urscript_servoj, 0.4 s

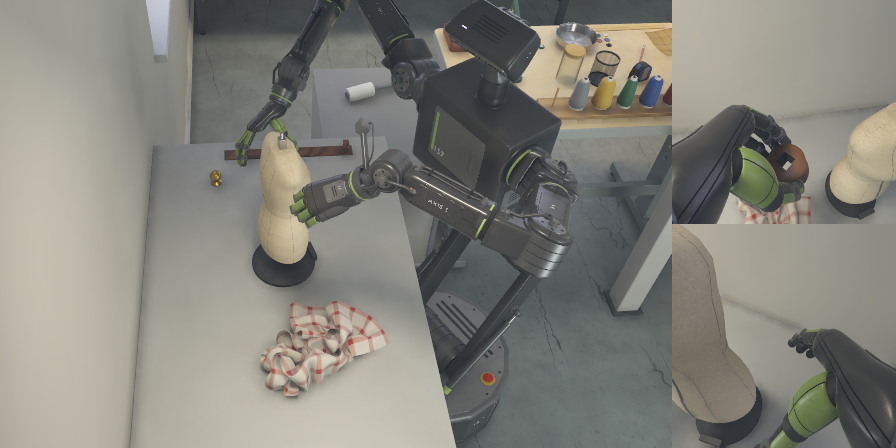R joints 16 115 -39 128 90 -9 58, 394 -332 239, 15 56 -81, 97 -25 0, 96, tips 15 -21 118, 21 115 119, 4 115 120, -13 116 116, -28 113 96. L joints 118 35 -95 101 100 -53 64, 484 -5 418, -14 -47 -87, -96 28 0, 41, tips 15 -18 124, 21 -74 125, 4 -76 125, -13 -68 121, -27 -71 109. Torso joints 457. Base. Camera 1084 831 1509, -41 -52 -75, -82 58 4
servoj([0.2735, 2.0099, -0.6754, 2.2414, 1.5660, -0.1637, 1.0183]) # right
rq_move(0) # right
set_thumb([0.015, -0.021, 0.118]) # right
set_index([0.021, 0.115, 0.119]) # right
set_middle([0.004, 0.115, 0.120]) # right
set_ring([-0.013, 0.116, 0.116]) # right
set_little([-0.028, 0.113, 0.096]) # right
servoj([2.0601, 0.6196, -1.6605, 1.7663, 1.7379, -0.9229, 1.1132]) # left
rq_move(145) # left
set_thumb([0.015, -0.018, 0.124]) # left
set_index([0.021, -0.074, 0.125]) # left
set_middle([0.004, -0.076, 0.125]) # left
set_ring([-0.013, -0.068, 0.121]) # left
set_little([-0.027, -0.071, 0.109]) # left
set_torso([0.457])
set_base([0.000, 0.000, 0.0000])

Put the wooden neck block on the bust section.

servoj([0.2740, 2.0106, -0.6761, 2.2421, 1.5655, -0.1626, 1.0188]) # right
set_thumb([0.016, -0.021, 0.118]) # right
set_index([0.021, 0.114, 0.119]) # right
set_middle([0.004, 0.116, 0.120]) # right
servoj([1.9959, 0.3255, -1.4850, 1.3877, 1.9559, -1.0505, 0.7267]) # left
rq_move(184) # left
set_thumb([0.016, -0.033, 0.121]) # left
set_index([0.020, -0.065, 0.124]) # left
set_middle([0.004, -0.070, 0.124]) # left
set_base([0.000, 0.000, 0.0002])
